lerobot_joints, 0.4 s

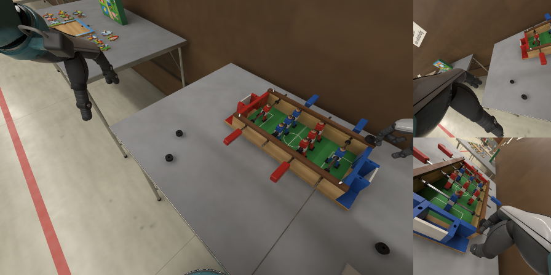R joints 80 72 -85 65 121 -50 -56, 534 -512 100, 0 0 -100, 83 55 0, 20, tips 15 22 124, 15 70 125, 6 43 74. L joints 86 59 -49 131 71 -103 61, 447 244 319, -3 0 -100, -100 0 3, 96, tips 15 12 123, 21 -106 124, 4 -106 125. Torso joints 265. Base. Camera 161 6 554, 63 5 -77, 8 -100 0
{"right_j1.pos": 80.1, "right_j2.pos": 72.2, "right_j3.pos": -85.5, "right_j4.pos": 65.2, "right_j5.pos": 121.3, "right_j6.pos": -49.5, "right_j7.pos": -55.7, "right_grip.pos": 21, "right_thumb_x.pos": 15.2, "right_thumb_y.pos": 21.6, "right_thumb_z.pos": 124.3, "right_index_x.pos": 15.3, "right_index_y.pos": 70.4, "right_index_z.pos": 124.7, "right_middle_x.pos": 6.4, "right_middle_y.pos": 43.2, "right_middle_z.pos": 74.0, "left_j1.pos": 86.4, "left_j2.pos": 58.6, "left_j3.pos": -48.7, "left_j4.pos": 131.0, "left_j5.pos": 70.8, "left_j6.pos": -103.0, "left_j7.pos": 61.4, "left_grip.pos": 100, "left_thumb_x.pos": 15.2, "left_thumb_y.pos": 12.0, "left_thumb_z.pos": 123.1, "left_index_x.pos": 21.2, "left_index_y.pos": -105.7, "left_index_z.pos": 124.2, "left_middle_x.pos": 4.1, "left_middle_y.pos": -106.2, "left_middle_z.pos": 125.3, "t1.pos": 265.2, "forward.pos": 0.0, "left.pos": 0.0, "turn_left.pos": 0.0}

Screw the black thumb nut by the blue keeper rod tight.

{"right_j1.pos": 82.5, "right_j2.pos": 71.4, "right_j3.pos": -89.1, "right_j4.pos": 69.0, "right_j5.pos": 119.3, "right_j6.pos": -46.6, "right_j7.pos": -51.0, "right_grip.pos": 22, "right_thumb_x.pos": 15.2, "right_thumb_y.pos": 21.7, "right_thumb_z.pos": 124.3, "right_index_x.pos": 15.7, "right_index_y.pos": 71.0, "right_index_z.pos": 125.2, "right_middle_x.pos": 6.4, "right_middle_y.pos": 43.3, "right_middle_z.pos": 74.2, "left_j1.pos": 86.1, "left_j2.pos": 58.6, "left_j3.pos": -48.8, "left_j4.pos": 130.9, "left_j5.pos": 70.5, "left_j6.pos": -102.7, "left_j7.pos": 61.3, "left_grip.pos": 100, "left_thumb_x.pos": 15.2, "left_thumb_y.pos": 12.0, "left_thumb_z.pos": 123.1, "left_index_x.pos": 21.2, "left_index_y.pos": -105.7, "left_index_z.pos": 124.2, "left_middle_x.pos": 4.1, "left_middle_y.pos": -106.2, "left_middle_z.pos": 125.3, "t1.pos": 266.7, "forward.pos": 0.0, "left.pos": 0.0, "turn_left.pos": 0.0}
